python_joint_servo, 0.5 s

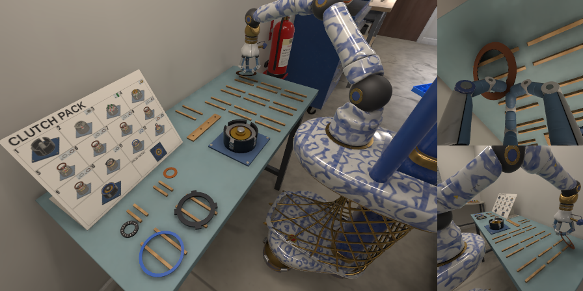R joints 37 51 29 68 -24 67 -136, 602 -210 69, 0 1 -100, -62 79 0, 5, tips 0 -16 134, 7 5 130, -6 5 129. Torso joints 521. Base. Camera 82 780 604, 42 -59 -69, -81 -58 0
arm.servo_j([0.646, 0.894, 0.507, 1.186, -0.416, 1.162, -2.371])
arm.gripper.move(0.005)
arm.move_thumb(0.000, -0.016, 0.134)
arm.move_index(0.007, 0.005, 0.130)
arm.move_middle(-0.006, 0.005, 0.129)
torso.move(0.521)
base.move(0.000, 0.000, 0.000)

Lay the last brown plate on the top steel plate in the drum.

arm.servo_j([0.643, 0.885, 0.502, 1.212, -0.416, 1.142, -2.344])
arm.gripper.move(0.000)
arm.move_thumb(0.000, -0.005, 0.126)
arm.move_index(-0.002, -0.001, 0.124)
arm.move_middle(0.002, -0.001, 0.123)
